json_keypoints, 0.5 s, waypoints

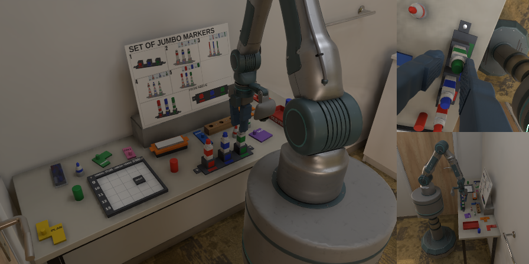R 379 -178 116, -3 0 -100, -98 21 3, 27. Base. Camera -233 610 784, 60 -56 -57, -70 -72 -2
{"arm": {"points": [382.6, -178.7, 236.2, 402.4, -183.3, 115.6, 356.2, -173.5, 116.9]}, "base": [0.0, 0.0, 0.000]}

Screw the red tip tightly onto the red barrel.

{"arm": {"points": [384.1, -183.9, 265.4, 405.0, -188.2, 144.9, 358.5, -179.3, 145.9]}, "base": [0.0, -0.1, 0.000]}
